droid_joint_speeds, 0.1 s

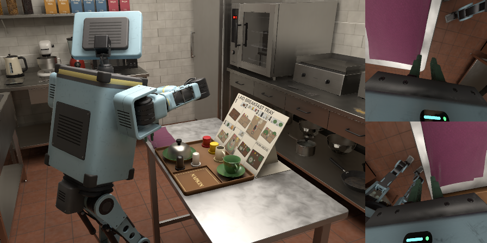R joints 112 10 -109 118 86 -72 50, 306 4 45, -1 0 -100, 85 -52 -1, 24. L joints 93 42 -88 117 77 -88 -46, 403 164 44, 0 0 -100, -85 52 0, 24. Torso joints 474. Base. Camera -782 -1126 742, 72 59 -36, 63 -78 -3

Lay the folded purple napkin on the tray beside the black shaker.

[0.03, 0.08, 0.04, -0.09, 0.10, -0.02, -0.45, 0.78, -0.01, 0.01, 0.09, 0.03, 0.08, -0.01, 0.36, 0.78, 0.000, 0.000, 0.000, 0.00]
